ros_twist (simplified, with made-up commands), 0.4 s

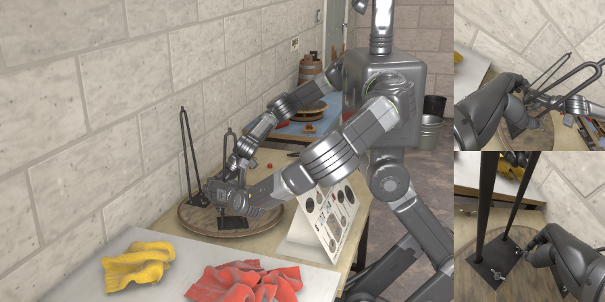R 489 -17 62, 2 11 -99, 91 40 6, 0, tips 15 39 124, 16 53 126, 6 44 68, -10 41 61, -21 40 55. L 452 105 218, -19 -95 -23, -98 19 4, 80, tips 15 1 124, 21 -94 125, 4 -94 126, -13 -95 122, -27 -95 107. Base. Camera 381 1360 818, 5 -93 -37, -100 -4 -4

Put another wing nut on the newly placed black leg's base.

right_twist: {linear: {x: 0.003, y: 0.001, z: -0.011}, angular: {x: 0.00, y: 0.00, z: 0.00}}
right_gripper: {position: 0.000}
right_thumb: {thumb_x: 0.000, thumb_y: 0.000, thumb_z: 0.000}
right_index: {index_x: 0.000, index_y: 0.000, index_z: 0.000}
right_middle: {middle_x: 0.000, middle_y: 0.000, middle_z: 0.000}
right_ring: {ring_x: 0.000, ring_y: 0.000, ring_z: 0.000}
right_little: {little_x: 0.000, little_y: 0.000, little_z: 0.000}
left_twist: {linear: {x: 0.000, y: 0.000, z: 0.000}, angular: {x: 0.00, y: 0.00, z: 0.00}}
left_gripper: {position: 0.080}
left_thumb: {thumb_x: 0.000, thumb_y: 0.000, thumb_z: 0.000}
left_index: {index_x: 0.000, index_y: 0.000, index_z: 0.000}
left_middle: {middle_x: 0.000, middle_y: 0.000, middle_z: 0.000}
left_ring: {ring_x: 0.000, ring_y: 0.000, ring_z: 0.000}
left_little: {little_x: 0.000, little_y: 0.000, little_z: 0.000}
cmd_vel: {linear: {x: 0.000, y: 0.000}, angular: {z: 0.000}}
